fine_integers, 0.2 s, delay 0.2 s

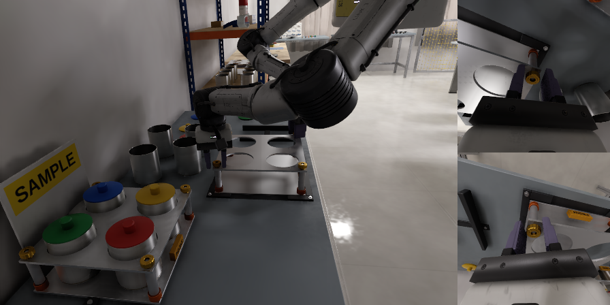R 211 -30 98, 1 0 -100, -26 96 0, 32. L 479 172 101, 0 0 -100, 100 6 0, 32. Base. Camera 421 908 471, 3 -91 -42, -100 0 -5
21075,-2969,9794,-4155,31078,-50,3161,47891,17202,10078,-21573,-22802,49,3192,0,0,0

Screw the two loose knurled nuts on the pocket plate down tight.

21007,-2954,9831,-4277,31124,-5,0,47753,17175,10064,-21454,-22912,26,1892,2,2,0
